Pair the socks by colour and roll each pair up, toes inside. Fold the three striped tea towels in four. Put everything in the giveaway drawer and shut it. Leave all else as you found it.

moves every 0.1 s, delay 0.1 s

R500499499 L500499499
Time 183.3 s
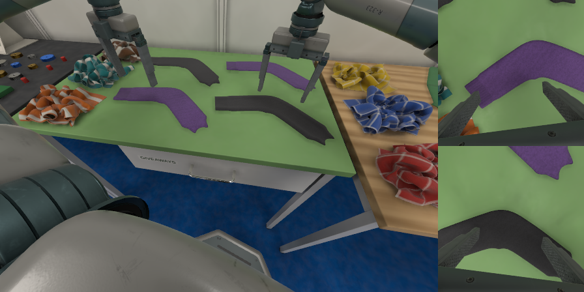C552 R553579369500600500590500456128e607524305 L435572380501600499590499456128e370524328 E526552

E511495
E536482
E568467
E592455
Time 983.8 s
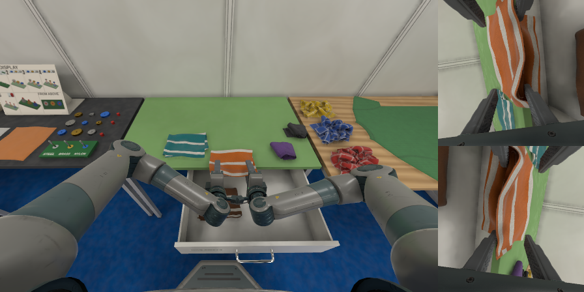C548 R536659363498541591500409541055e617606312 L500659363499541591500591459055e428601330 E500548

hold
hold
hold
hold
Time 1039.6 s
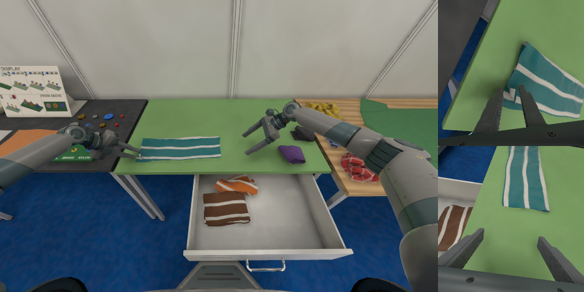C548 R535651392433574499498500600110e622587320 L396660383546582534566443549038e351586278 E500548

L495492496494500509504
L497488497492500511500
L498484497491500512504
L500480498491500513500
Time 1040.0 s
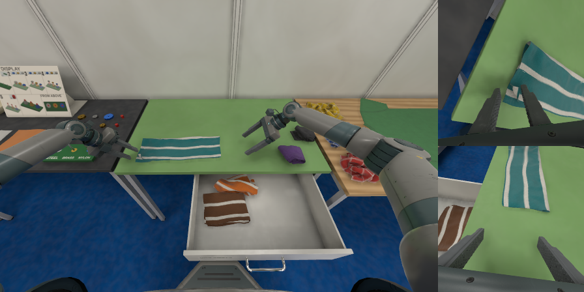C548 R535651392433574499498500600110e622587320 L394657381537589527571454553046e351583280 E500548

L500477499491500513505
L502474501491500513500e511486528
L503473501491500513500
L503478501493500510500
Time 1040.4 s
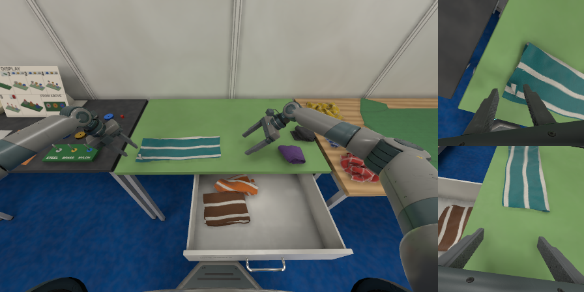C548 R535651392433574499498500600110e622587320 L395650381524595518577470557051e353579288 E500548

hold
hold
hold
hold
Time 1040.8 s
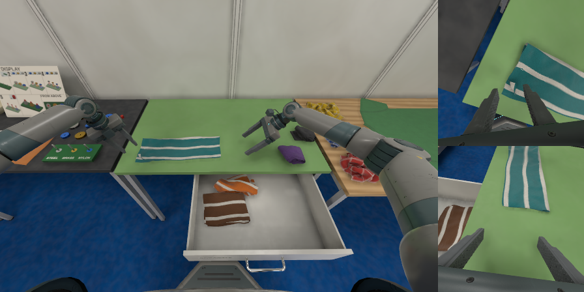C548 R535651392433574499498500600110e622587320 L395647382519597514578476558051e355577291 E500548

hold
L513503506499500503488
L525506512497500505476
L533510516495500508500
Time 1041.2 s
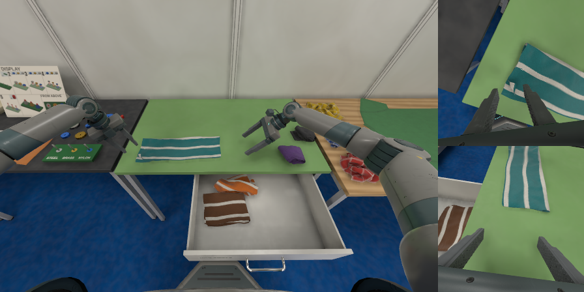C548 R535651392433574499498500600110e622587320 L397647383518597513579477558037e355577292 E500548

L534511517494499509489
L530511515494499509500
L525512511494500509492
L517512507494500509500
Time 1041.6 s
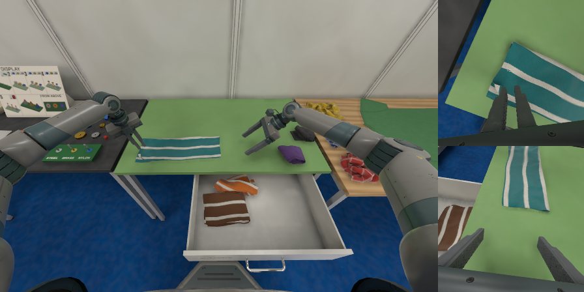C548 R535651392433574499498500600110e622587320 L406651388509599507580489559005e365580303 E500548

L512513504494500509500
L506515501
L502517499498500504495
L498518496
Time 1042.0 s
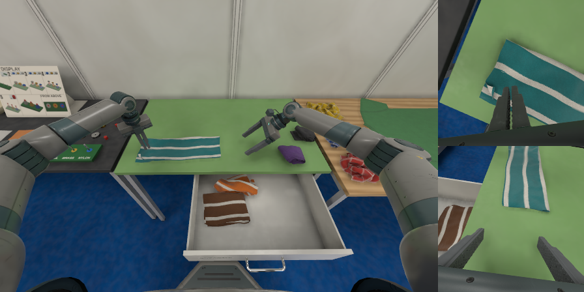C548 R535651392433574499498500600110e622587320 L410656389501600500580499560000e373582311 E500548

L496518495
L495516494
L494513493
L493508492
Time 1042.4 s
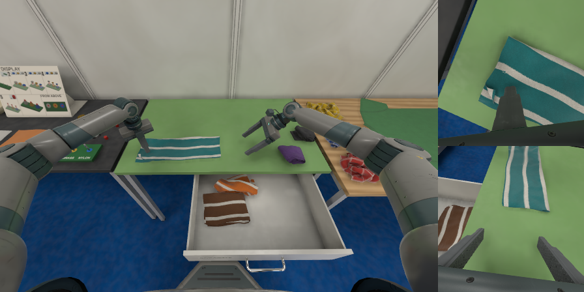C548 R535651392433574499498500600110e622587320 L409663388500600500580500560000e373585310 E500548

L491504491
L489501490
L487500489
L486499489e490496491
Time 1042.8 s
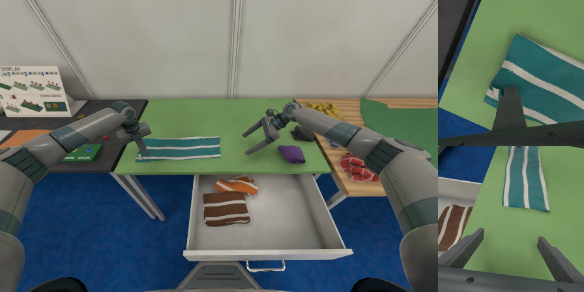C548 R535651392433574499498500600110e622587320 L406664386500600500580500560000e371585308 E500548

L486499489
L487499489
L487500490
L489501491
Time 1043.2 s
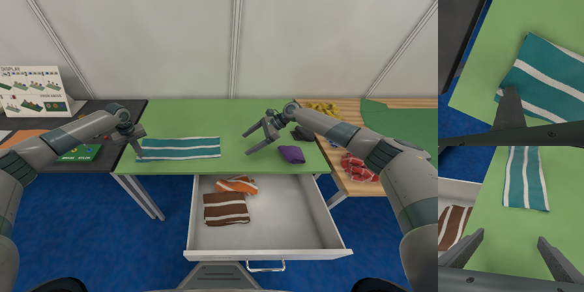C548 R535651392433574499498500600110e622587320 L401664382500600500580500560000e367584304 E500548

L491501492
L494501494
L496501495
L498501497
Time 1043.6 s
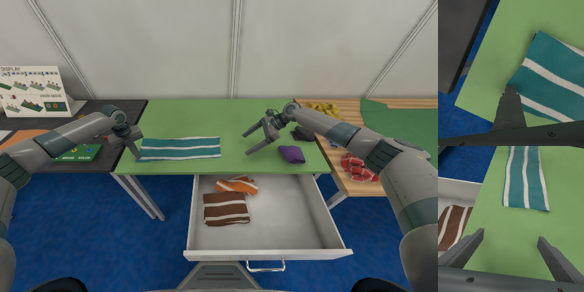C548 R535651392433574499498500600110e622587320 L399665380500600500580500560000e365584302 E500548

L499501498
hold
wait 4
L500496499
L500491498
